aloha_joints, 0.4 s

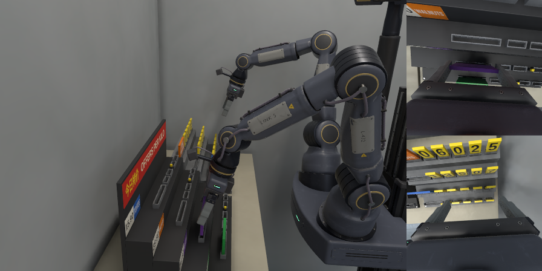R joints -12 1 -32 98 -12 56 -19, 433 -400 254, 34 0 -94, 0 -100 0, 110. L joints 4 18 8 113 -40 36 30, 476 224 134, 34 0 -94, 0 -100 0, 99. Torso joints 473. Base. Camera 421 1008 620, 7 -94 -33, -100 -8 2
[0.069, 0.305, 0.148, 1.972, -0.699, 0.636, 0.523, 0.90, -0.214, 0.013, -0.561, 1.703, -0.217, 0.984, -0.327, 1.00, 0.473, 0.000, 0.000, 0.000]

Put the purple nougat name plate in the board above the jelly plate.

[0.064, 0.334, 0.128, 1.986, -0.731, 0.596, 0.553, 0.83, -0.214, 0.013, -0.561, 1.702, -0.217, 0.984, -0.328, 1.00, 0.473, 0.000, 0.000, 0.000]
